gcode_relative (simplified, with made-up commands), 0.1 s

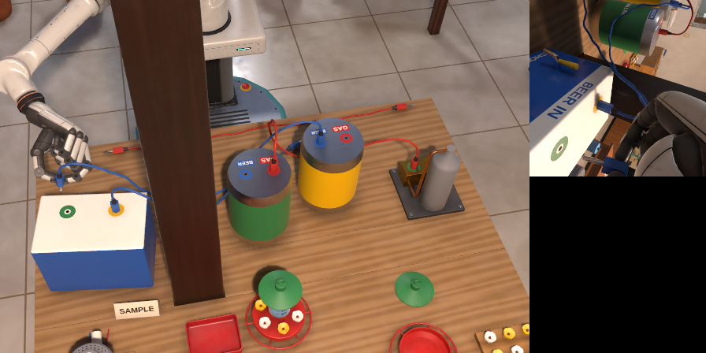R 804 -446 295, 88 -20 -43, 17 98 -12, 5, tips 24 47 154, 26 82 156, 9 64 89, -14 61 79, -31 59 72. Base. Camera 1821 -163 1563, -59 13 -79, 19 98 1

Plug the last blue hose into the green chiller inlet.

G91 G1 X6.0 Y-1.4 Z1.1 A1.5 B-0.8 C-1.2 S0.0
